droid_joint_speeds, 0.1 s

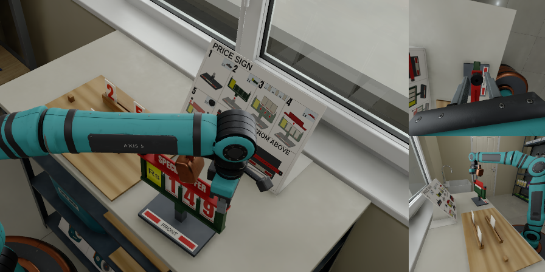R joints 51 8 78 0 94 -161, 481 -524 1078, 0 0 -100, -94 -34 0, 34. Camera -50 -855 1954, 54 42 -73, 66 -75 6

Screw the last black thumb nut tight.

[0.00, 0.00, 0.00, -0.01, 0.00, -0.01, 1.00]
